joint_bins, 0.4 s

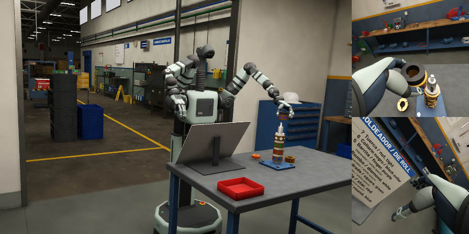R joints 161 -16 -66 129 -59 -17 -21, 385 -350 295, 0 0 -100, 100 0 0, 81, tips 13 -10 103, 18 89 104, 3 90 105, -11 90 102. L joints 164 25 -3 110 1 -4 22, 572 271 297, 31 -52 -79, -86 -51 0, 52, tips 12 -7 104, 20 -71 105, 5 -71 105, -9 -36 47. Torso joints 679. Base. Camera 1774 -1181 546, -85 50 -16, 49 87 5

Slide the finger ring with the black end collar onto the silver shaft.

128 128 128 128 128 128 128 255 128 128 128 128 128 128 128 128 128 128 128 128 126 126 131 127 129 129 131 117 129 128 128 128 128 128 128 128 128 128 127 128 128 128 128 128
